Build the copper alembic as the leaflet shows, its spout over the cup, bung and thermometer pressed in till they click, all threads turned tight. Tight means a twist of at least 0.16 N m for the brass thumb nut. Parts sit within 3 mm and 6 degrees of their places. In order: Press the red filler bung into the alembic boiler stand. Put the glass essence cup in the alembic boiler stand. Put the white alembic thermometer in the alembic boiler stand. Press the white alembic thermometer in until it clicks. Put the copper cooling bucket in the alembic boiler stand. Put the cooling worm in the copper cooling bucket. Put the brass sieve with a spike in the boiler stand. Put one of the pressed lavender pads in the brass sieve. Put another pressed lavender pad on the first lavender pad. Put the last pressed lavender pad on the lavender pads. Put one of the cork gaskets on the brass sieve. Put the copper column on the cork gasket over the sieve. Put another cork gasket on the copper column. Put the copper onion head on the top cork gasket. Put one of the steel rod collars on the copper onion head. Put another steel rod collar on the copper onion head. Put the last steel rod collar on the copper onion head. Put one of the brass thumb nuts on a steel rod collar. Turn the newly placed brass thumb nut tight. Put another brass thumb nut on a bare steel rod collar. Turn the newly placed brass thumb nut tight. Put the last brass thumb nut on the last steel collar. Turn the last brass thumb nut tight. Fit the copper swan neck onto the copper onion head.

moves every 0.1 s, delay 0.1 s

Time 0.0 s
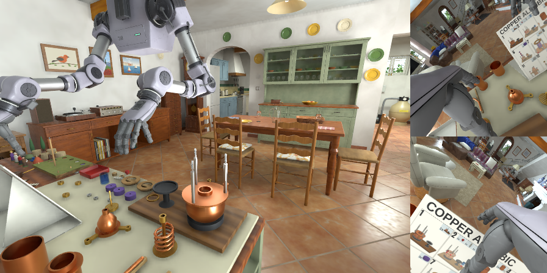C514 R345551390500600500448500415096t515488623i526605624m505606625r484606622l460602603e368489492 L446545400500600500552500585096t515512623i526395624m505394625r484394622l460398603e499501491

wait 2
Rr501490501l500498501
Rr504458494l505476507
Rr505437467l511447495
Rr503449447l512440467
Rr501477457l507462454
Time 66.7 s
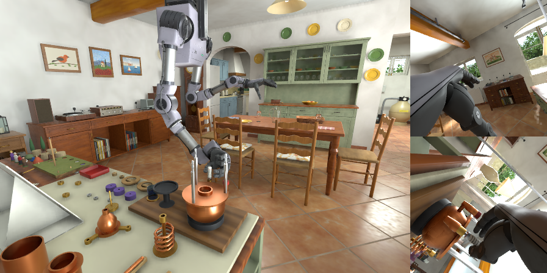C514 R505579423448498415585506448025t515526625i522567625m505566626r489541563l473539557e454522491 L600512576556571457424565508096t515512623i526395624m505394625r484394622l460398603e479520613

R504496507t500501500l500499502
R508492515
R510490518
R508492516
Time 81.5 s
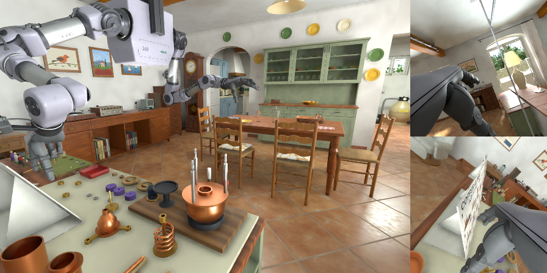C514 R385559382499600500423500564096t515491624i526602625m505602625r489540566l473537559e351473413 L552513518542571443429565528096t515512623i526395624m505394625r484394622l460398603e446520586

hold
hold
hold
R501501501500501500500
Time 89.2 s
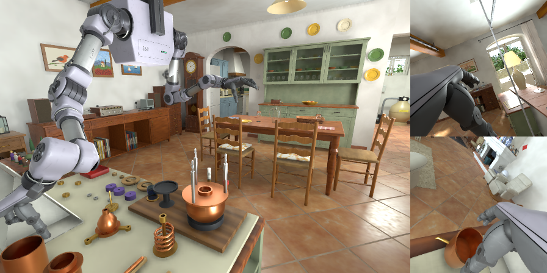C514 R388589352500600500403500477096t515491624i526602625m505602625r489540566l473537559e382508428 L553512518542571443429565528096t515512623i526395624m505394625r484394622l460398603e446520587

R501519501499500499500
R502523502
R500519500
R500512500
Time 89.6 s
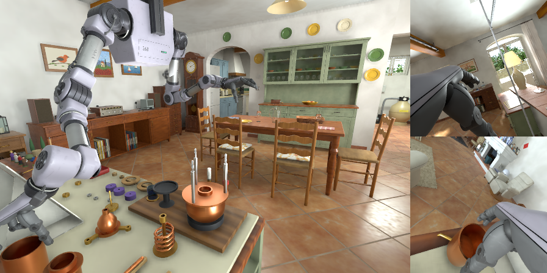C514 R388596353501600500403500477096t515491624i526602625m505602625r489540566l473537559e389510428 L553512518542571443429565528096t515512623i526395624m505394625r484394622l460398603e446520586

hold
hold
R500500500t500502500i500498500m500498500
Rt500506500i499495500m500495500
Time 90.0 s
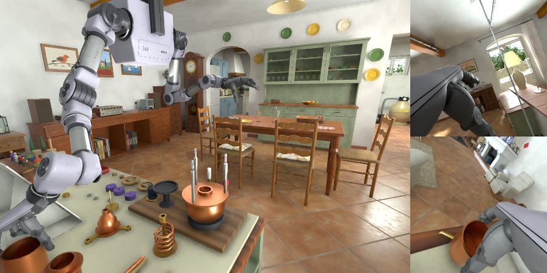C514 R388598353500600499403500477096t515492624i526602625m505602625r489540566l473537559e390510428 L553512518542571443429565528096t515512623i526395624m505394625r484394622l460398603e446520586

Ri500495500m500495500
Rt500505500i500495500m500495500
Rt500505500i500495500m500495500
Rt500506500i500495500m500495500
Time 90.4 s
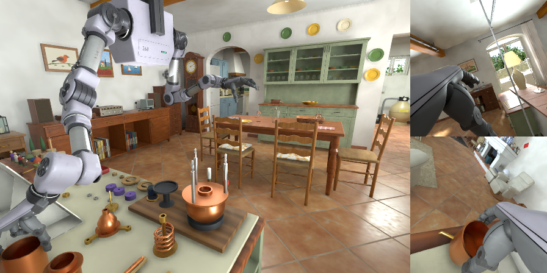C514 R388598353500600499403500477084t515498624i525596625m505597625r489540566l473537559e390510428 L553512518542571443429565528096t515512623i526395624m505394625r484394622l460398603e446520587

Rt500506500i500495500m500495500
Rt500501500i500495500m500495500
Rt500505500i500498500m500498500
Rt500515501i500495501m500495500r500500498l500500499
Rt501524500i499491501m500491500r500500497l500500497
Rt501526499i499489500m500489499
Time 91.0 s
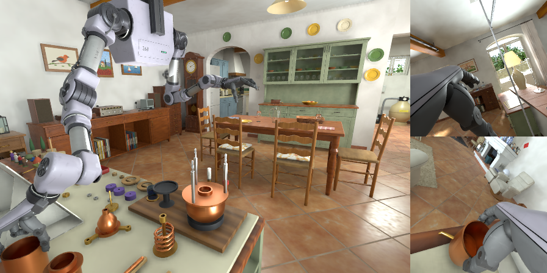C514 R388598353500600499403500477074t515502624i525591625m505592625r489540566l473537559e390510428 L553512518542571443429565528096t515512623i526395624m505394625r484394622l460398603e446520587

Ri499488500m500488499r500500497
Rr500500497l500500498
Rl500500498
Rt502524499r500500497l500500498
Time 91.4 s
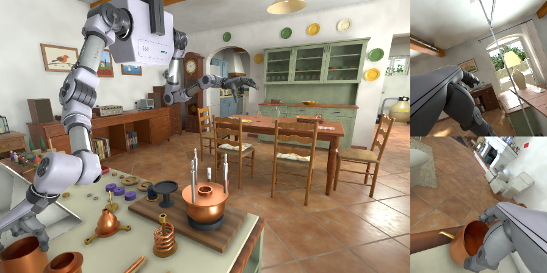C514 R388598353500600499403500477073t514504625i525591625m505592625r489540561l473537555e390510428 L553512518542571443429565528096t515512623i526395624m505394625r484394622l460398603e446520587

Rl500501498
R500498500
R500488500r500501498l500501498
R501476498500499500500
R505465490500493500500
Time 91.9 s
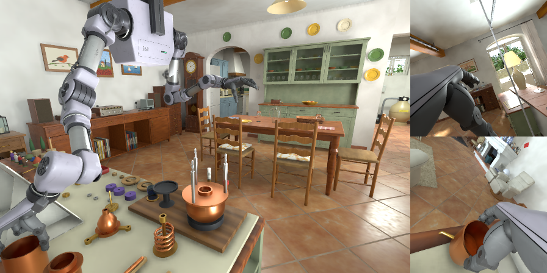C514 R388595353501600499403500477073t514504625i525591626m505592625r488541558l473538552e385509428 L553512518542571443429565528096t515512623i526395624m505394625r484394622l460398603e446520587

R513458482501487500500t503524499r500501498l500501499
R520455476501481500500
R525456475501477499500
R528459478502475499500
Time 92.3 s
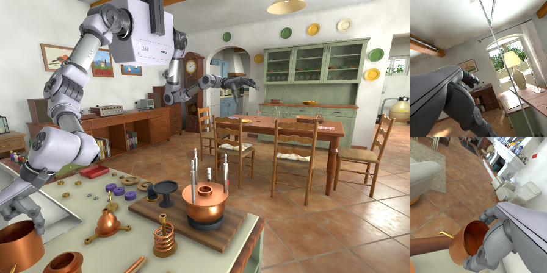C514 R394578345501600500410501457073t515504625i525591626m505592625r488542556l472539551e377504424 L553512518542571443429565528096t515512623i526395624m505394625r484394622l460398603e446520587

R530460481502474500500
R532461484501473501500
R532463487501473501500
R532466491502473501500
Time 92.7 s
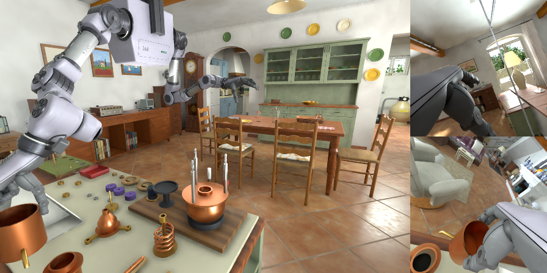C514 R407562338499600503432502426073t515504625i525591626m505592625r488542556l472539551e374500420 L553512518542571443429565528096t515512623i526395624m505394625r484394622l460398603e446520587

R532466494502472501500
R533467497501472502500
R532470500501472503500
R532472504501473502500
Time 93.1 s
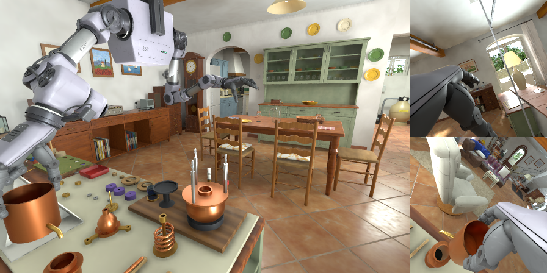C514 R420548336495600504466502406073t515504625i525591626m505592625r488542556l472539551e373496417 L553512518542571443429565528096t515512623i526395624m505394625r484394622l460398603e446520586

R531473506501472502500
R529476508501473503500
R530479511501473503500
R530482514501473503500
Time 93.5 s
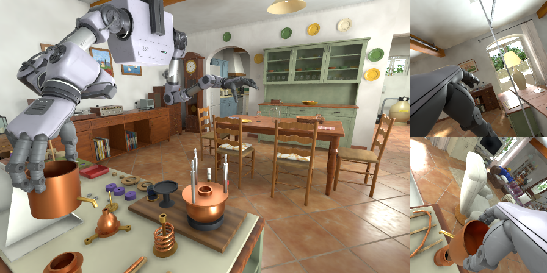C514 R432538338489599502505503400073t515504625i525591625m505592625r488542556l472539551e372494415 L553512518542571443429565528096t515512623i526395624m505394625r484394622l460398603e446520586

R528483516501472503500
R527486518501472502500
R527488520502472502500t501524498r500501500l500501499
R526492522502473502500
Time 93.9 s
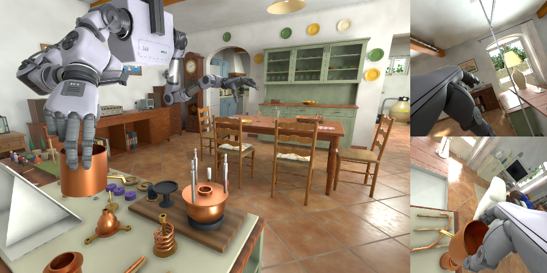C514 R444532346485599498544505410073t516504625i525591625m505592625r488542556l472540551e373493414 L553512518542571443429565528096t515512623i526395624m505394625r484394622l460398603e446520586

R525494524502473501500
R523498527502472501500
R522501529503472501500
R522504532503473500500
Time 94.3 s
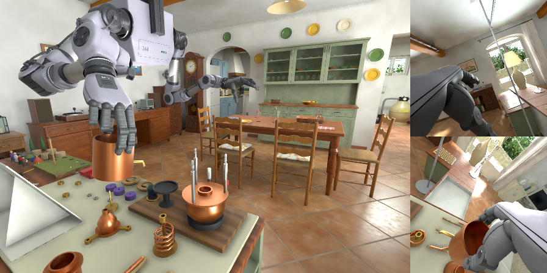C514 R454530356484599495576509435072t515504625i525591625m505592625r488543556l472540550e374495415 L553512518542571443429565528096t515512623i526395624m505394625r484394622l460398603e446520586

R521506534504473500500
R518509535504473499500
R516512536505472499500
R514515539505473499500
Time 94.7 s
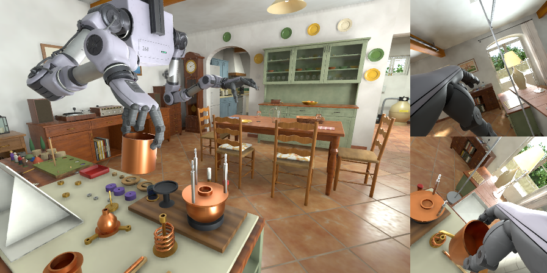C514 R463533370487599493595511470072t515504624i525591625m505592625r488543556l472540550e377499419 L553512518542571443429565528096t515512623i526395624m505394625r484394622l460398603e446520586

R513517540505473499500
R510519542505472498500
R507520541505473498500
R503522541505473498500
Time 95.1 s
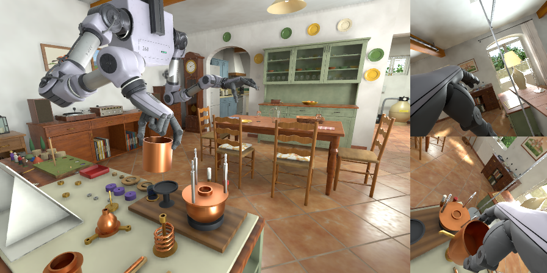C514 R468541387491599495599510510072t515504624i525591625m505592625r488543556l472540550e380506425 L553512518542571443429565528096t515512623i526395624m505394625r484394622l460398603e446520586

R501524542505473498500
R497524540504473498500
R494525539503473498500
R491527537503473498500
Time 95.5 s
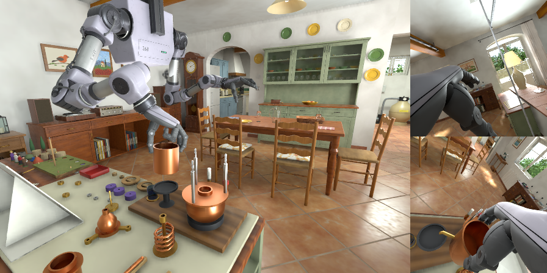C514 R468551405495600498587505548072t515504624i525591625m505592625r488543556l472540550e383512434 L553512518542571443429565528096t515512623i526395624m505394625r484394622l460398603e446520586

R489528535502473498500
R486530531501474498500
R485532526501476498500
R489529515501485499500
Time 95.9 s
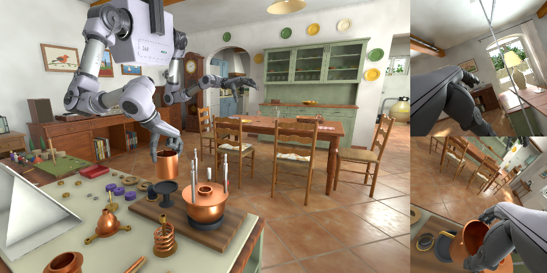C514 R463564419499600499563501578072t515504624i525591625m505592625r488543556l472540550e385517444 L553512518542571443429565528096t515512623i526395624m505394625r484394622l460398603e446520586

R496523506500494499500
R499514501
R500504500500500500500
hold
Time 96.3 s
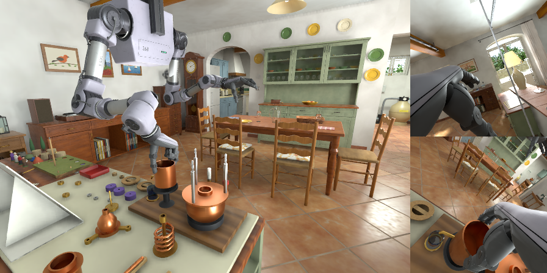C514 R461573422500600500555500583072t515504624i525591625m505592625r488543556l472540550e387518447 L553512518542571443429565528096t515512623i526395624m505394625r484394622l460398603e446520586

hold
hold
R500501499
R499503499500501500500
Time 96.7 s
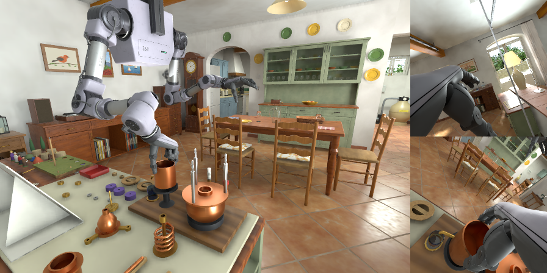C514 R461573422500600500555500583072t515504624i525591625m505592625r488543556l472540550e387518447 L553512518542571443429565528096t515512623i526395624m505394625r484394622l460398603e446520587

R499504499
R499504500
R500504500
R501504500
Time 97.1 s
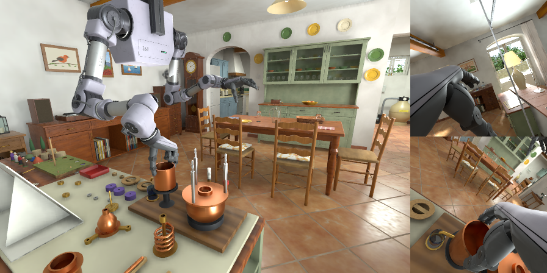C514 R461575422500600500556500583072t515504624i525591625m505592625r488543556l472540550e387518448 L553512518542571443429565528096t515512623i526395624m505394625r484394622l460398603e446520587

R500505500
R500504500
R500502500
hold
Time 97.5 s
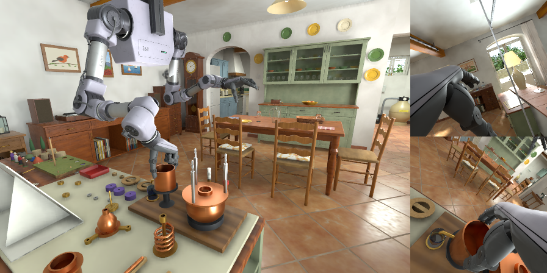C514 R461577422500600500556500583073t515504624i525591625m505592625r488543556l472540550e388518448 L553512518542571443429565528096t515512623i526395624m505394625r484394622l460398603e446520587

R500499500
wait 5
R501500499t500512500i500494500m500494499
Rt499500500i500499500m500499500
Rt500499500i500501500m500501500
hold
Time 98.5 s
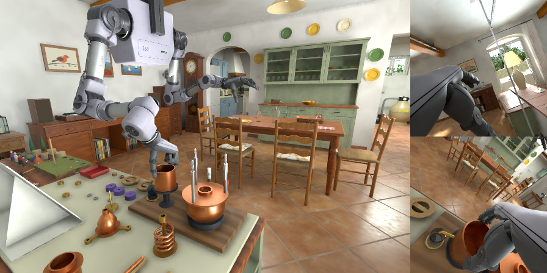C514 R461577421500600500556500583075t515502624i525592625m505593625r488543556l472540550e388518448 L553512518542571443429565528096t515512623i526395624m505394625r484394622l460398603e446520587

R500500500t501500500i500501500m500501500
Ri500501500m500501500
Rt500495500i500505500m500505500
Rt500490500i501508500m500508500r500498505l500499504
Rr500497506l500499505
Rt500496500m500502500r500497507l500499505
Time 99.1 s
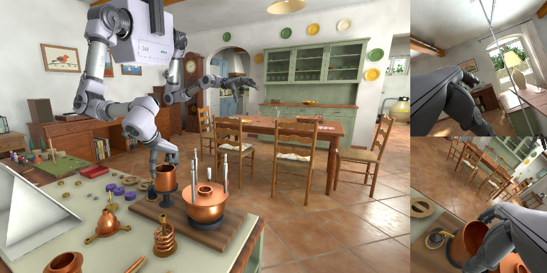C514 R461577421500600500556500583091t515494624i525600625m505600625r488542558l472540552e388518448 L553512518542571443429565528096t515512623i526395624m505394625r484394622l460398603e446520587

Rr500499505l500499504
Rt500501500r500500504l500499504
R500494500i500499500l500499503
R500483500l500499502
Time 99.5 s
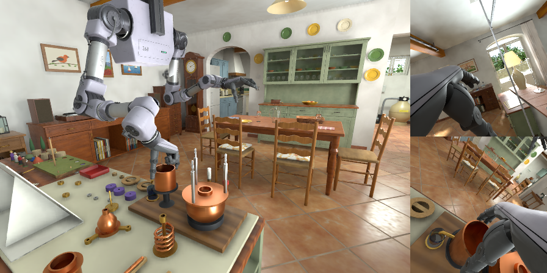C514 R461577421500600500556500583093t515492624i525601625m505601625r489540565l473539557e388518448 L553512518542571443429565528096t515512623i526395624m505394625r484394622l460398603e446520587

R501473494500502500500
R502466483500506500500
R504468477500509500500t500502500i500499500
R504478478500508500500t500507501i500497501m500497500
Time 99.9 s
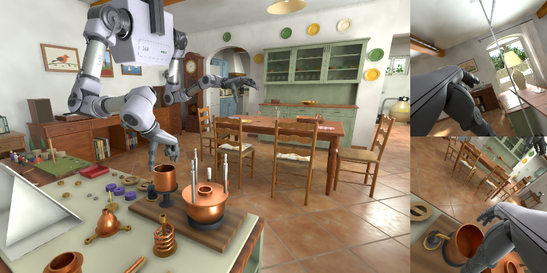C514 R462565417500600499561501580093t515493624i525600625m505601625r489540566l473538559e383515440 L553512518542571443429565528096t515512623i526395624m505394625r484394622l460398603e446520587

R504488482500507500500t500502500i500498500m500499500
R503492483500507500500t500502500i500497500m500496500
R502493484500507500500t500503500i500497500m500495500
R502495484500506500500t500504500i500496500
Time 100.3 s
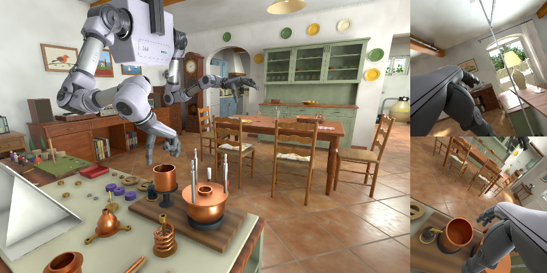C514 R463560410499600500568501573086t515497625i525597626m505599625r489540566l473538559e382512435 L553512518542571443429565528096t515512623i526395624m505394625r484394622l460398603e446520587

R503496485500506500500t500504500i500496500m500495500
R503497485500506500500t500504500i500496500m500496500
R502498485500506500500t500504500i500496500m500495500
R502499485500506499500t500504500i500496500m500496500
